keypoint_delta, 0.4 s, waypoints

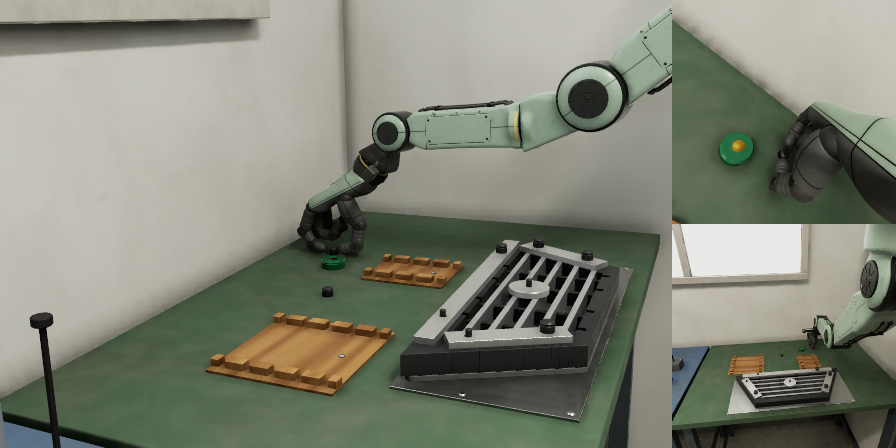R -20 416 1390, 0 100 0, -90 0 43, 13, tips 22 33 128, 23 79 131, 8 52 90, -13 48 80. Base. Camera 417, -1 25 97, 100 4 0

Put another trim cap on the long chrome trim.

R500502500492501504507501497t500505500i501492500m500500499r500500500 B500500500
